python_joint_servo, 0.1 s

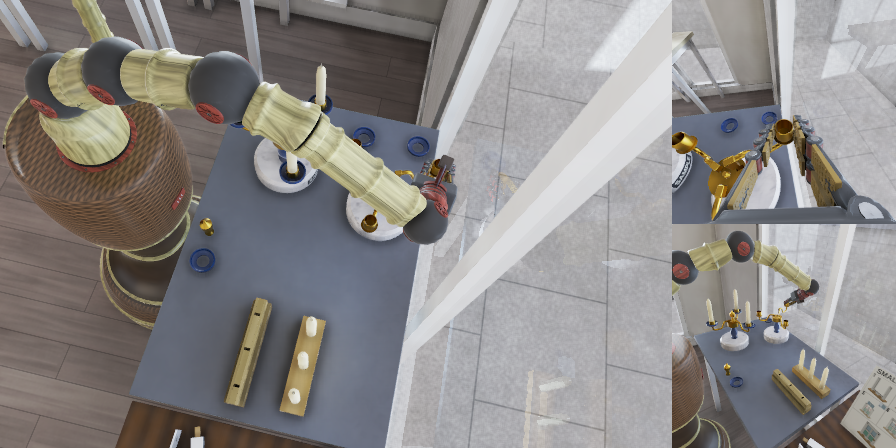R joints -1 53 8 61 57 72 61, 798 230 227, -2 80 -60, 100 5 2, 29. Torso joints 247. Camera 762 -411 1247, -11 38 -92, 92 39 5
arm.servo_j([-0.011, 0.926, 0.142, 1.061, 0.994, 1.257, 1.069])
arm.gripper.move(0.029)
torso.move(0.247)

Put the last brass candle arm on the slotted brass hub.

arm.servo_j([-0.005, 0.931, 0.146, 1.061, 1.017, 1.257, 1.063])
arm.gripper.move(0.019)
